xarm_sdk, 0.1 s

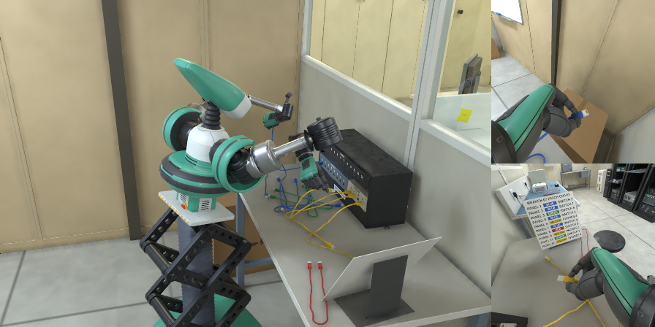R 395 -283 973, 43 -47 -77, -79 -61 -7, 2, tips 13 34 125, 16 56 125, 7 45 63, -10 43 56, -22 42 51. L 645 376 993, 59 43 -69, 59 -81 0, 1, tips 16 -35 124, 16 -58 125, 7 -45 63, -10 -43 56, -22 -42 51. Base. Camera -732 -1405 1776, 51 76 -41, 83 -56 0
right.set_servo_cartesian([395.5, -283.2, 973.2, -175.0, -39.8, -55.2])
right.set_gripper_position(17)
right.move_thumb(13.5, 33.5, 124.5)
right.move_index(16.0, 56.1, 125.1)
right.move_middle(6.7, 44.9, 62.7)
right.move_ring(-10.4, 43.2, 55.6)
right.move_little(-22.0, 41.9, 51.1)
left.set_servo_cartesian([645.2, 375.8, 992.8, -179.6, -46.5, 35.8])
left.set_gripper_position(13)
left.move_thumb(15.8, -35.1, 123.8)
left.move_index(15.9, -57.9, 124.7)
left.move_middle(6.8, -45.1, 63.0)
left.move_ring(-10.3, -43.1, 56.1)
left.move_little(-22.0, -41.9, 50.5)
base.move(0.0, 0.0, 0.0)

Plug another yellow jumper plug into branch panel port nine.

right.set_servo_cartesian([429.8, -241.9, 986.8, -175.1, -39.8, -46.2])
right.set_gripper_position(0)
right.move_thumb(18.3, 59.5, 114.6)
right.move_index(20.9, 33.4, 114.2)
right.move_middle(6.6, 44.9, 62.5)
right.move_ring(-10.2, 42.7, 55.7)
right.move_little(-21.4, 41.2, 51.3)
left.set_servo_cartesian([645.4, 376.5, 992.4, -179.7, -46.5, 35.8])
left.set_gripper_position(0)
left.move_thumb(17.3, -57.0, 114.9)
left.move_index(19.9, -36.7, 114.9)
left.move_middle(6.7, -45.2, 63.0)
left.move_ring(-10.6, -42.6, 55.9)
left.move_little(-21.6, -41.9, 50.4)
